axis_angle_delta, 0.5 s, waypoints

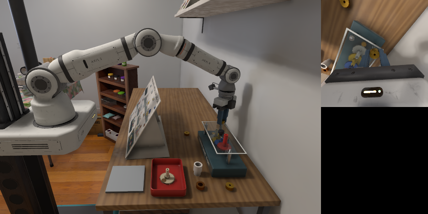R 781 79 918, -1 1 -100, 81 59 0, 26. Base. Camera 459 -706 1324, 4 92 -39, 100 -4 1

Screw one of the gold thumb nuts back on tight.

position: 0.0 0.0 0.0; rotation: -0.01 0.00 -1.00 65.2; gripper: 0.0
base: 0.0 0.0 0.0
